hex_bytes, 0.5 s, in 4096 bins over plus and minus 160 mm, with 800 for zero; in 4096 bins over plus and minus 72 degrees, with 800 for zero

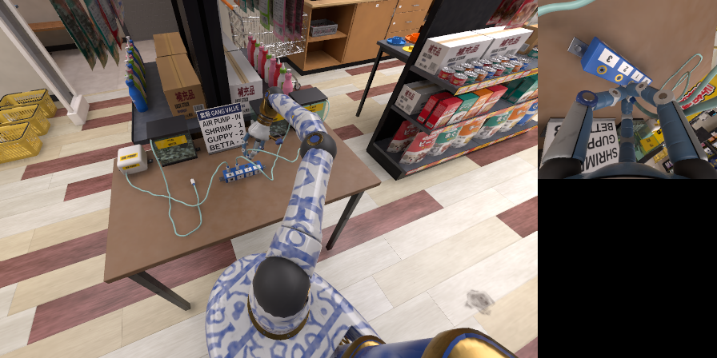R -81 627 654, -40 86 -32, -73 -51 -45, 6, tips 0 -8 144, 10 0 145, -13 7 146. Camera 1518, 0 77 64, 100 0 0

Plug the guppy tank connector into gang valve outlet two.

7DC7EA8BE7DA80E830FFF800800800800800800800800800
